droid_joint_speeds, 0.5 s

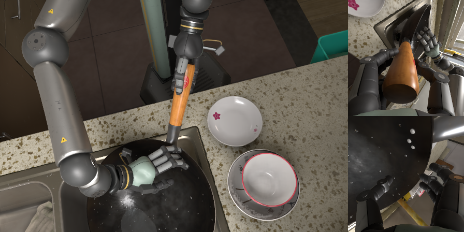R joints 69 60 -78 53 -69 47 -15, 600 -412 140, 22 75 -62, -28 66 70, 58, tips 0 -38 145, 23 57 146, 0 38 146, -23 38 146. L joints 108 -12 -107 107 -48 -34 -24, 436 -275 244, 49 -55 -68, 45 -50 74, 38, tips 0 23 144, 23 -24 147, 0 -32 146, -23 -12 148. Torso joints 826. Camera 794 -476 978, -37 17 -91, 54 84 -6

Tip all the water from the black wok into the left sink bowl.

[-0.54, 0.49, 0.57, 0.65, 0.27, 0.19, 0.91, 0.43, 0.000, -0.004, 0.000, 0.000, -0.043, 0.007, 0.000, 0.003, 0.000, 0.000, 0.003, 0.000, 0.00, 0.01, 0.00, 0.00, 0.00, 0.00, 0.00, 0.82, 0.000, -0.002, -0.001, 0.000, 0.000, 0.000, 0.000, 0.000, 0.000, 0.000, 0.000, 0.000, 0.001]
